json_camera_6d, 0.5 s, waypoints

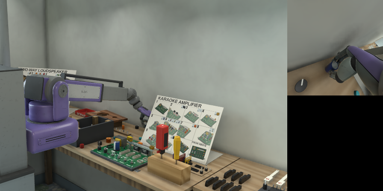R 24 193 2036, -2 98 20, 99 5 -14, 23, tips 15 29 122, 23 69 123, 6 66 123, -8 31 78, -18 32 70. Base. Camera 646, 3 -98 -21
{"arm": {"position": [0.024, 0.193, 2.036], "rotation": [0.145, -0.198, 0.969, 0.989, 0.052, -0.138], "gripper": 0.023, "thumb": [0.015, 0.029, 0.122], "index": [0.023, 0.069, 0.123], "middle": [0.006, 0.066, 0.123], "ring": [-0.008, 0.031, 0.078], "little": [-0.018, 0.032, 0.070]}, "base": [0.000, 0.000, 0.000]}

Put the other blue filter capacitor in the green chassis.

{"arm": {"position": [0.025, 0.186, 2.035], "rotation": [0.119, -0.198, 0.973, 0.993, 0.047, -0.112], "gripper": 0.006, "thumb": [0.018, 0.055, 0.111], "index": [0.022, 0.053, 0.120], "middle": [0.005, 0.052, 0.117], "ring": [-0.008, 0.029, 0.072], "little": [-0.016, 0.030, 0.062]}, "base": [0.000, 0.000, 0.000]}
